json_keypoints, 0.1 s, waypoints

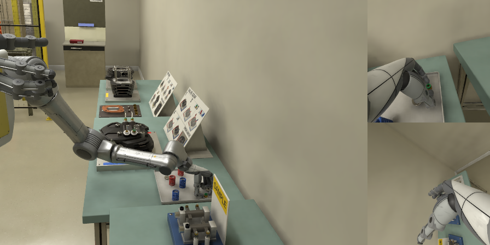R 529 -141 673, 67 74 -5, 66 -63 -40, 104, tips 9 -10 133, 25 112 135, 7 113 135, -11 113 131. L 609 599 10, 30 -18 -94, -59 -81 -3, 10, tips 17 -32 123, 18 -69 124, 7 -47 80, -11 -44 71. Base. Camera 989 -608 790, -36 87 -35, 92 40 5
{"right": {"points": [447.8, -229.9, 678.5, 487.6, -102.4, 697.7, 569.6, -180.5, 648.0], "thumb": [8.8, -10.0, 133.1], "index": [24.9, 112.2, 134.9], "middle": [6.5, 112.7, 135.3], "ring": [-11.4, 113.1, 131.3]}, "left": {"points": [573.2, 621.0, 122.6, 600.0, 587.4, 9.6, 617.5, 611.3, 10.5], "thumb": [16.6, -32.4, 122.7], "index": [18.0, -69.3, 123.6], "middle": [6.9, -47.2, 80.0], "ring": [-10.7, -43.6, 71.2]}, "base": [0.0, 0.0, 0.000]}

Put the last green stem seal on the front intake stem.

{"right": {"points": [447.6, -229.4, 678.5, 487.3, -101.9, 697.8, 569.5, -180.0, 648.2]}, "left": {"points": [573.0, 620.7, 121.0, 600.3, 587.5, 8.0, 617.3, 611.1, 8.9], "thumb": [16.4, -31.9, 122.7], "index": [18.0, -69.0, 123.5], "middle": [6.8, -47.4, 80.2], "ring": [-10.6, -43.6, 71.3]}}
